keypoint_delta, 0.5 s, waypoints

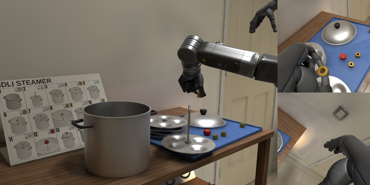R 600 -56 1363, 0 100 0, -64 0 77, 96, tips 15 -12 123, 21 106 124, 4 106 125, -13 107 122, -28 104 102. L 230 202 1003, 34 94 6, 16 1 -99, 8, tips 18 -31 106, 18 -63 108, 7 -45 62, -10 -42 56, -22 -41 51. Base. Camera 403, 0 18 98, 100 0 0

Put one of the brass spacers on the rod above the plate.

R499500500 L437507452498500521494501503t501490496i502510495m500500500r500500500l501501501 B500500500
